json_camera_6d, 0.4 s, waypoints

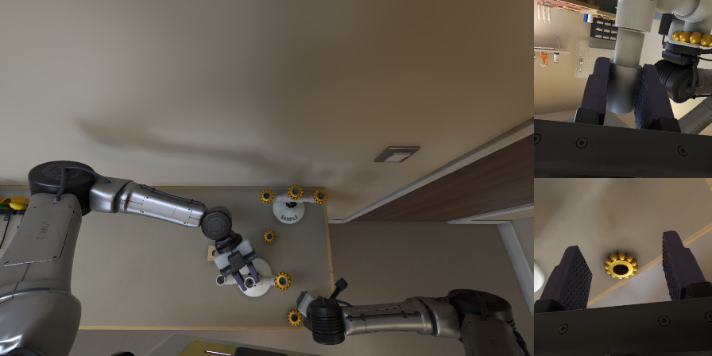R 138 396 655, 0 36 93, 82 53 -21, 66. L -47 264 553, 44 89 12, 87 -46 18, 26. Base. Head 7 69. Camera 822, 0 -36 -93
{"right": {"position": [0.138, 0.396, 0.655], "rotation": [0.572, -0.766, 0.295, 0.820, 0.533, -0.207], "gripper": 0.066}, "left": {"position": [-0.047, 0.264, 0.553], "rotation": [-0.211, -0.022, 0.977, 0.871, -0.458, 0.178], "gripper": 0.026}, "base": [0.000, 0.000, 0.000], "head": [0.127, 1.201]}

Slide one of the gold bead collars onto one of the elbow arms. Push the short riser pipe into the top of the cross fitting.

{"right": {"position": [0.138, 0.396, 0.655], "rotation": [0.571, -0.766, 0.295, 0.821, 0.533, -0.207], "gripper": 0.066}, "left": {"position": [-0.047, 0.270, 0.568], "rotation": [-0.212, -0.022, 0.977, 0.871, -0.458, 0.179], "gripper": 0.000}, "base": [0.000, 0.000, 0.000], "head": [0.126, 1.200]}
